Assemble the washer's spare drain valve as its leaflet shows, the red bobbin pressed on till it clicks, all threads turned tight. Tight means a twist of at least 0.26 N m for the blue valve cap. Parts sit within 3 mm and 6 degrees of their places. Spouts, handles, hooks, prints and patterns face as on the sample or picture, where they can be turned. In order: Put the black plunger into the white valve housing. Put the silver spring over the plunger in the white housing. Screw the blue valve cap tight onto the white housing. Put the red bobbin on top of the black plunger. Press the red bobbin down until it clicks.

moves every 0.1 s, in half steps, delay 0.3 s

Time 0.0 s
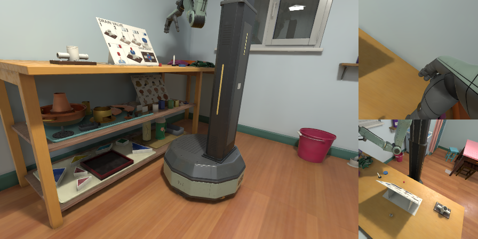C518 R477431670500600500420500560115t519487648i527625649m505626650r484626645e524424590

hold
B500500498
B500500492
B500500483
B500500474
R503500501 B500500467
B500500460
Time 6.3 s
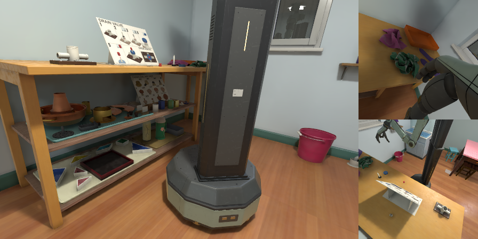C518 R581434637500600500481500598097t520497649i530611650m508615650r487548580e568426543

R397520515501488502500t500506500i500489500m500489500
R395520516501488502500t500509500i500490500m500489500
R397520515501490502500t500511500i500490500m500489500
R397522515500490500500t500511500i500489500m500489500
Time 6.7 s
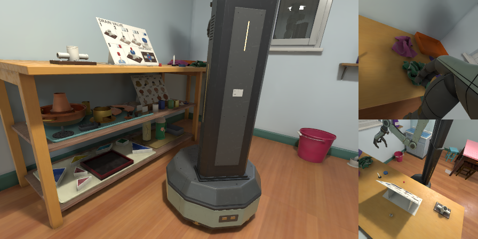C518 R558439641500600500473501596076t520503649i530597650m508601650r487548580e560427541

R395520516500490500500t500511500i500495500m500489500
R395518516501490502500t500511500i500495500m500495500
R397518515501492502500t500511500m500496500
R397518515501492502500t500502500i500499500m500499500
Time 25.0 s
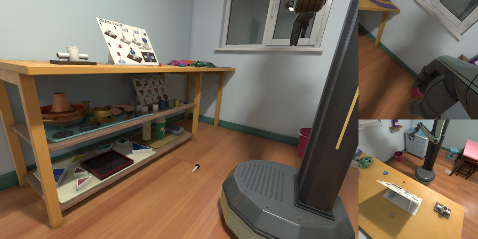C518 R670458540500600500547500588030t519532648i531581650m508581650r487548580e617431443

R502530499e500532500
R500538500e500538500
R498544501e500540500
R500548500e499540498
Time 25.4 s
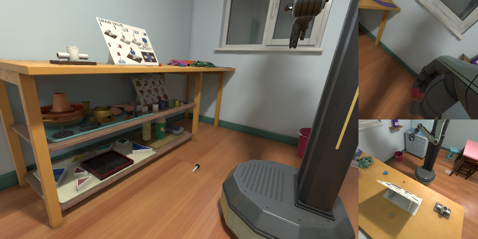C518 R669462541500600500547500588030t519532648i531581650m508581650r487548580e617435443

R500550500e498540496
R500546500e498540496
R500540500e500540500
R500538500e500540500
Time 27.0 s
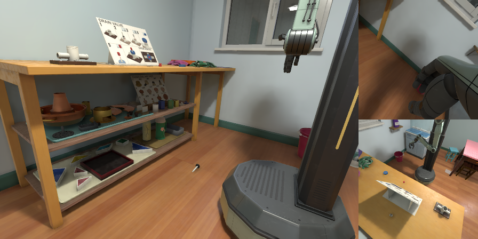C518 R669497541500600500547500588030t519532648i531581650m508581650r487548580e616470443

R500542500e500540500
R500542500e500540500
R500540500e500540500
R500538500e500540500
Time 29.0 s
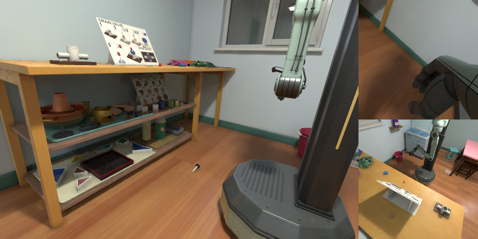C518 R669542541500600500547500588030t519532648i531581650m508581650r487548580e616514443

R500536500e501540502
R500530500e502540504
R500524500e502534504
R500518500e501524502
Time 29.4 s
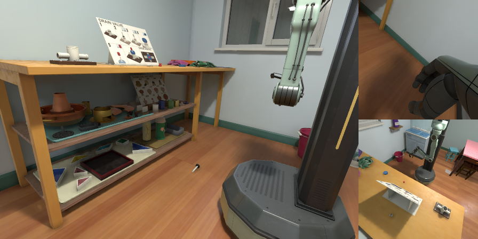C518 R669551541500600500547500588030t519532648i531581650m508581650r487548580e616523443

R500512500e500512500
hold
hold
hold
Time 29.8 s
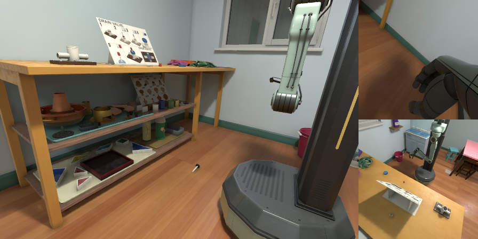C518 R669557541500600500547500588030t519532648i531581650m508581650r487548580e617530444

hold
R499502498
R499508498e500508500
R500516500e500516500
R500522500e501524502
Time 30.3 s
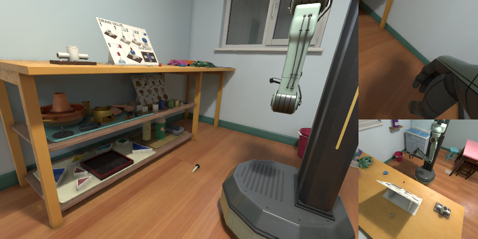C518 R669557541500600500547500588030t519532648i531581650m508581650r487548580e617531444

R500528500e501530502
R500538500e500538500
R500544500e500542500
R500550500e499542498
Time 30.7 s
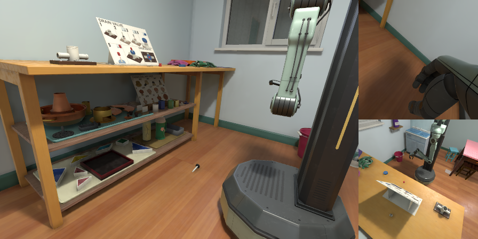C518 R669561540500600500547500588030t519532648i531581650m508581650r487548580e617534443

R500550500e498540496
R500546500e499540498
R500540500e500540500
R500540500e500540500
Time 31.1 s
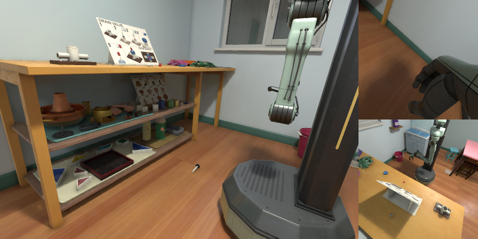C518 R669572540500600500547500588030t519532648i531581650m508581650r487548580e617543443

R500540500e500540500
R500538500e500540500
R500540500e500540500
R500540500e500540500
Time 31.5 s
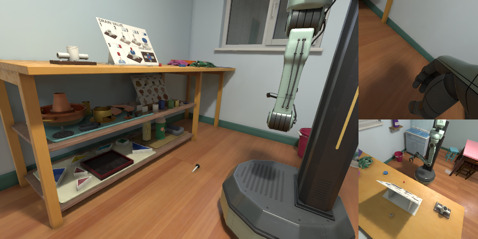C518 R669581540500600500547500588030t519532648i531581650m508581650r487548580e616551443

R500542500e500540500
R500540500e500540500
R500538500e501540502
R500536500e501540502
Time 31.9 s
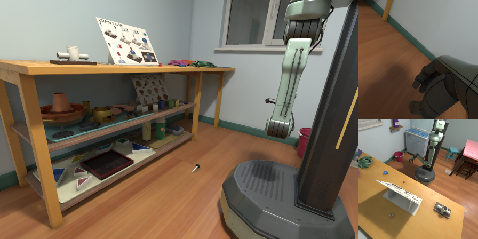C518 R669590540500600500547500588030t519532648i531581650m508581650r487548580e616560443

R500540500e500540500
R500542500e500540500
R500540500e500540500
R500540500e500540500
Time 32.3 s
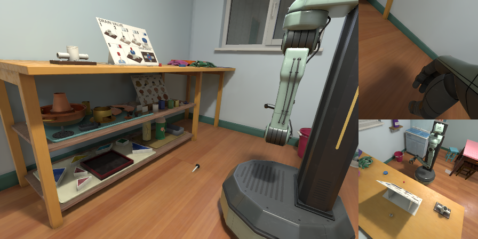C518 R669598540500600500547500588030t519532648i531581650m508581650r487548580e616569443

R500538500e500540500
R500538500e501540502
R500540500e501540502
R500540500e500540500
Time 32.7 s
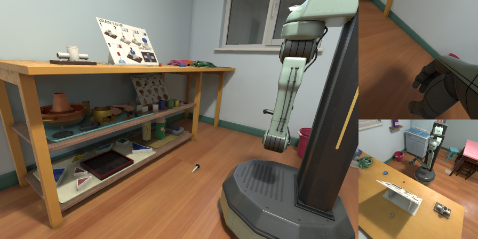C518 R669608540500600500547500588030t519532648i531581650m508581650r487548580e616578443

R500540500e500540500
R500540500e500540500
R500540500e500540500
R500540500e500540500
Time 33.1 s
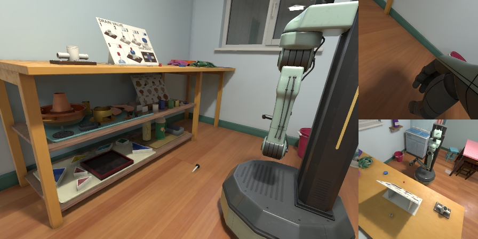C518 R669616540500600500547500588030t519532648i531581650m508581650r487548580e616587443

R500540500e500540500
R500538500e500540500
R500538500e500540500
R500538500e501540502
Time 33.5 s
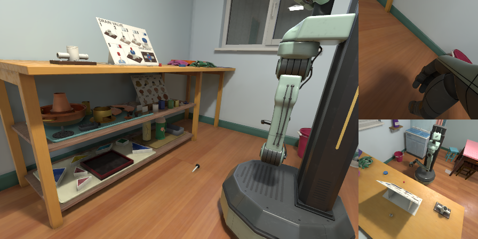C518 R669625540500600500547500588030t519532648i531581650m508581650r487548580e616596443

R500534500e501540502
R500526500e503540505
R500520500e502528504
R500512500e501514502
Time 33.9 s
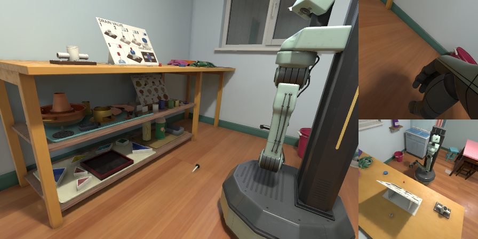C518 R669633540500600500547500588030t519532648i531581650m508581650r487548580e616605443

hold
hold
hold
Rt500497501i500504501m500499499
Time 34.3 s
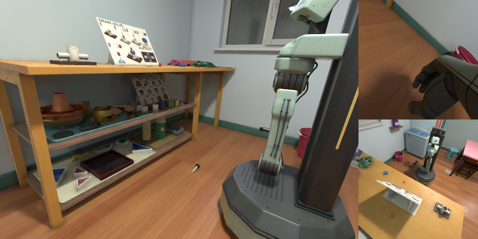C518 R669637541500600500547500588030t519532648i531581650m508581650r487548580e617611444

Rt500486502i498517503m499486489
Rt500471502i496532502m499477470
Rt500466500i492535499m500475451
Rt500470497i493526496m502487456
Ri493513496m501499476
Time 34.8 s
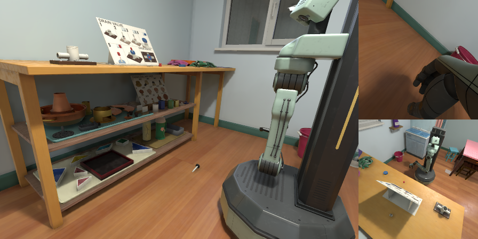C518 R669637541500600500547500588039t519523650i530592652m507571642r487548580e617611444

Rm500500490
hold
hold
Rm500500499
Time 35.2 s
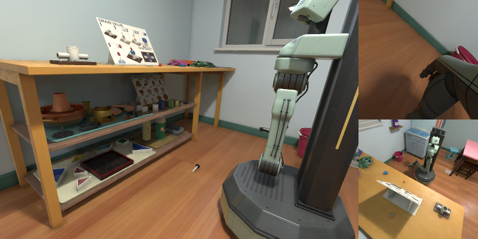C518 R669637541500600500547500588079t519490648i522624649m508553594r487548580e617611444

R497502504t500506501i500492502
R488508512498494496500t500509501i500488502
R473514523497486493500t500511500i500487501
R454524539495478489500t500510500i500489500
R440530550495472485500t500510500i500490500
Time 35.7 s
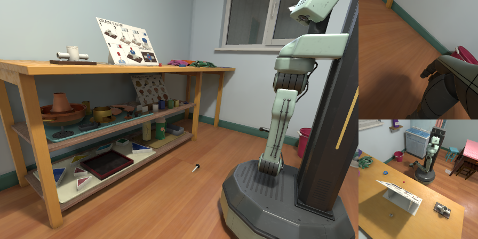C518 R669637541500600500547500588080t519489648i519623649m508553590r487548580e617611444

R430534553494470483500t500511500i500490500
R424534551497468484500t500511500i500489500
R421534548499468483500t500511500i500489500
R417534544499468483500t500511500i500489500
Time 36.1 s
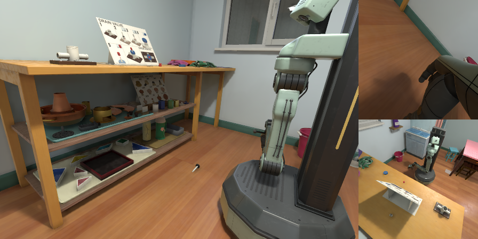C518 R662641547507600497536500593060t519501648i519608650m508553590r487548580e619611445

R411536542499468485500t500511500i500489500
R410534538501470484500t500510500i500489500
R408534534501470484500t500509500i500495500
R405534529502470486500t500509500i500495500
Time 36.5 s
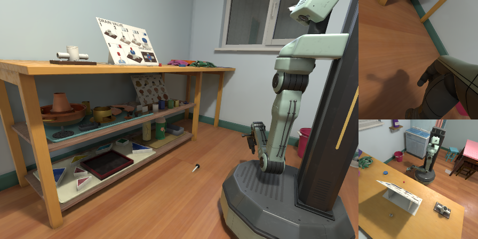C518 R646649558522598497513500599039t519515649i519594650m508553590r487548580e622611447

R403534524505470487500t501500500i500496500m500500499
R401532520505470487500t501502499i501492499m500500496r500500497
R400532514505472487500t500501500i500498500m499500500r499500500
R400532509505472487500t500501500i500499500m500500501r500500501
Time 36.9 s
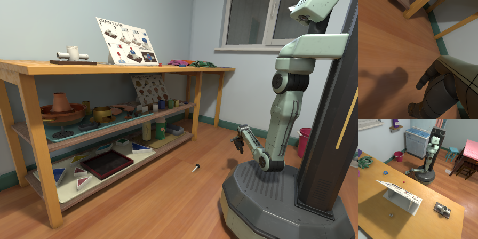C518 R624657568536593504487501599020t519528649i520583650m508553590r487548580e623611451

R401532505506472489500t500504499i500497499m500499500r500500499
R401532500506474489500t500501500i500501500m500500501r500500501
R402530493506474489500i500501500
R401530491508474489500t500502500i500498500m500500499r500500499
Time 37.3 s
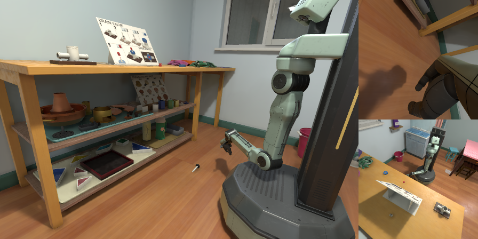C518 R603664572545588515466501594016t520530648i520579650m508552589r486548579e621611455

R403530486509474491500t500503499m500500496r500500496
R403530481507474492500t500503499
R404530474507476490500t499499501i499504501m500500503r500500502
R405530472508476489500m500500503
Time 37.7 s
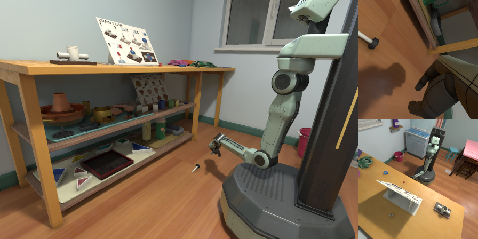C518 R581670572549582529449501586014t520532648i521578650m508552589r486548579e618611459

R406528469509476491500m500500503
R411528465508476494500i500501500
R419526463508478494500
R431522466506482495500
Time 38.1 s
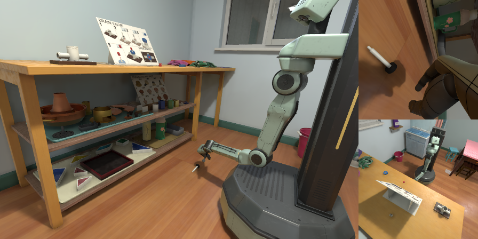C518 R562676568550576541435501576013t520533648i520578650m508552588r486548578e613610462

R448516474504486498500
R467512482502490499500
R485506492
hold
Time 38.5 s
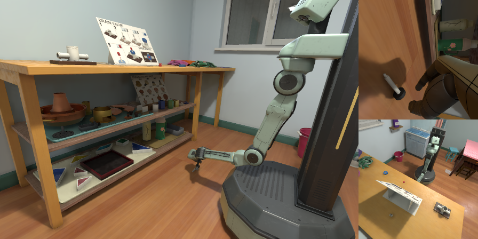C518 R541682560546569556423500563015t519532649i520580650m508552589r486548579e606609464

hold
hold
R500500500
B499500500
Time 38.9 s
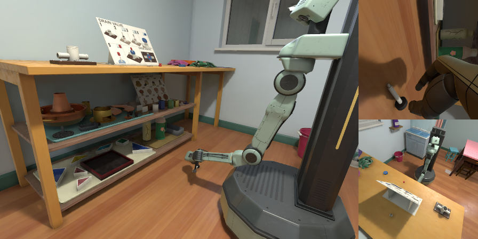C518 R537683558544568558420500560015t519532649i520580650m508552589r486548579e604609465

B491500500
B479500500
B473500500
B478500500
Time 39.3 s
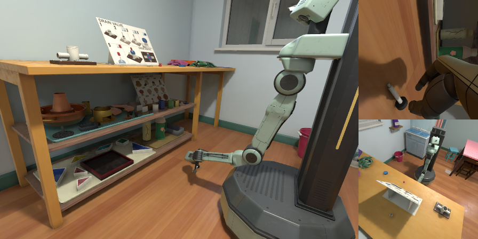C518 R537684558544568558420500560015t519532649i520580650m508552589r486548579e604609465

B490500500
hold
hold
hold
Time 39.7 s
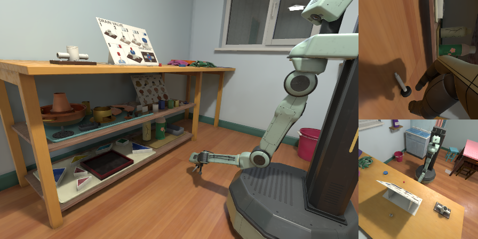C518 R545683553544569558420500560015t519532649i520580650m508552589r486548579e613609460

hold
R498502501
R490508507496500502500
R480518514495500504500
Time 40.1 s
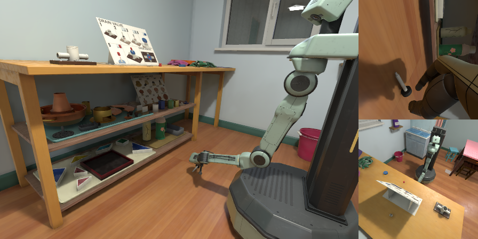C518 R545683553544568558420500560015t519532649i520580650m508552589r486548579e613609459

R467534520495500504500
R462546522495500504500
R471548518
R485548509
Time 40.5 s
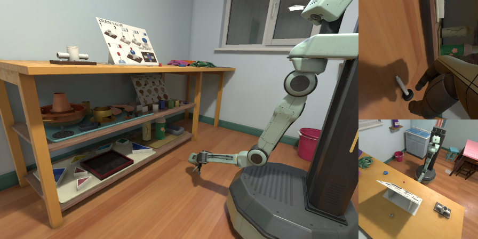C518 R542687555543571557420500560015t519532649i520580650m508552589r486548579e610608462

R495540503
R497528499
R499514498
R500506500498500501500
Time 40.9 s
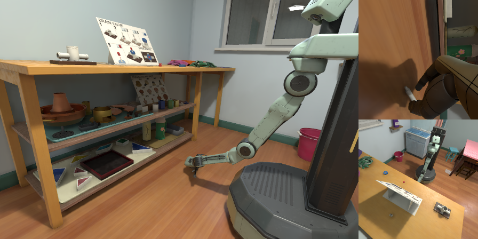C518 R537697558542572556420500560015t519532649i520580650m508552589r486548579e597603470

hold
Ri500501500
R503504496t500503500i500499500
R502502495t501506500i501495500
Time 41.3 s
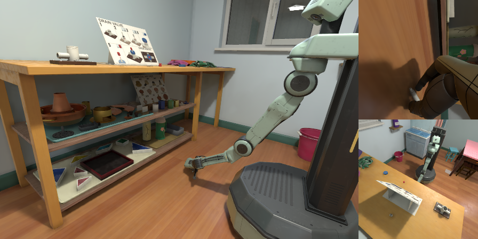C518 R537699558541572556420499560014t519532649i520579650m508552589r486548579e594601473

R500502491497498499500
R501502493t500506500i501494500
Rt500505500i501493500
Rt500505500i501493500
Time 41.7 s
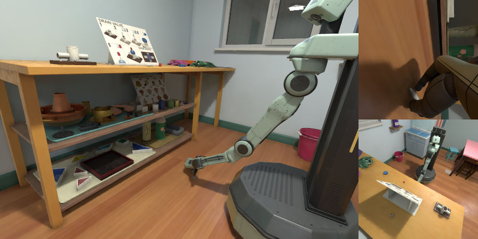C518 R537699558541572556420499560012t519534649i520579650m508552589r486548579e595601472

Rt500505500i501491499
Rt500505500i501490499
Rt500505500i501491499
R505504497t500502499i501494498
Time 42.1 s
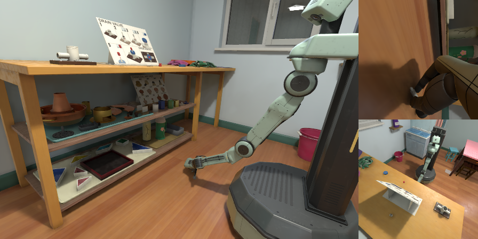C518 R536699557541572556419500559002t520542649i521574651m508552589r486548579e595602472

Rt501506498i502491497m500500498r500500498
Rt501508497i502489496m500500496r500500496
hold
Rt501509498m500500496r500500496
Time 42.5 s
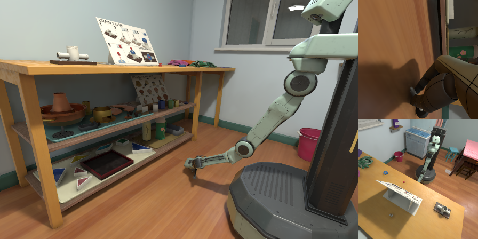C518 R536699557541573556419500559000t519544650i521571652m508552589r486548579e595602472

Rm500500496r500500497
Rm500500496r500500497
Rt501508497m500500496r500501497
R504504498500500500500
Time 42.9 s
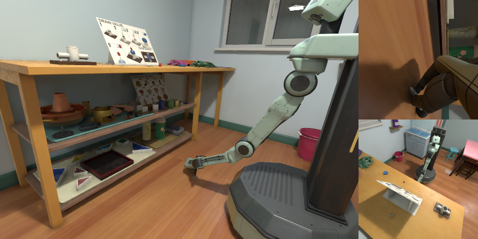C518 R536699557541573556419500559000t520545649i521570651m508552584r486549574e595602472

Ri502489497m500500496r500501497
hold
Rm500501497r500501497
R504498498
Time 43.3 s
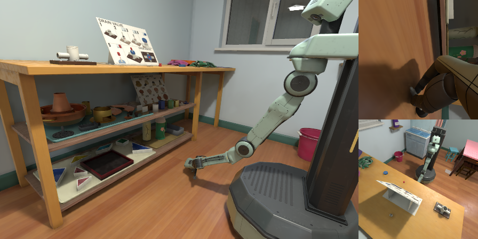C518 R536699557540572556419499559000t520545649i521570651m508552580r486549571e596602472

R504490498
R502480499t501507498i501491497m500501499r500501500
R500474500t501505499i500494498m500500501r500501501
R500474500i500495499m500500503r500500503
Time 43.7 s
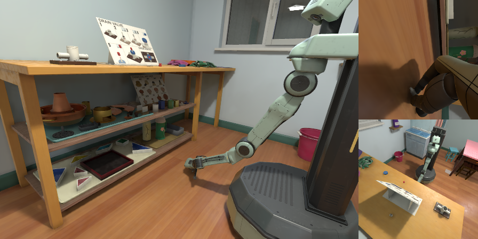C518 R537699557541573556419500559000t519544649i522569651m508553576r486551568e596602471

R501474502m500499504r500499503
R502484499t501507498m500499504r500499503
hold
R498500501
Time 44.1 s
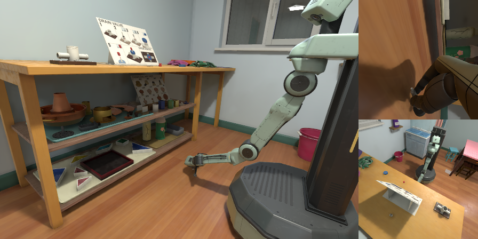C518 R536694557540573555419500559000t519543649i521569651m508553577r486551569e600604468

hold
R499496498
R501486488495500503500
R500474476487498506500
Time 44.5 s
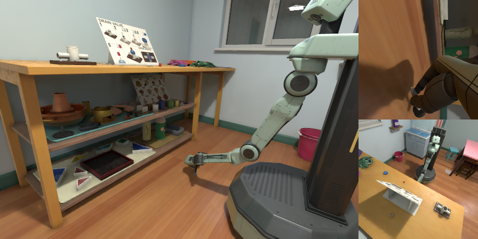C518 R537692557541573555419500559000t519544649i521570651m508552581r486550572e601605468

R499462465483496510500
R498454459479496512500
R499452456477496513500i501493497r500499501
R498446448474496515500t501507498i501492497r500499500
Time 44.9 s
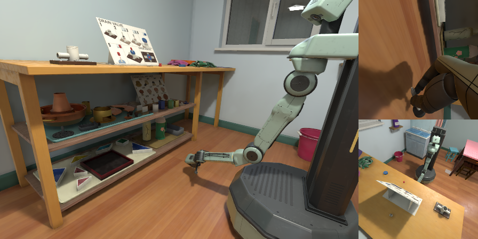C518 R536688553538577551419501558000t519544649i521570651m508552581r486550572e605607465

R499440441470496516500t502508498m500501499r500500499
R497438437466494518500t502509498i501492498m500501497r500501498
R497440437466494518500t502510497i502491497r500501497
R498444439466494518500m500500497
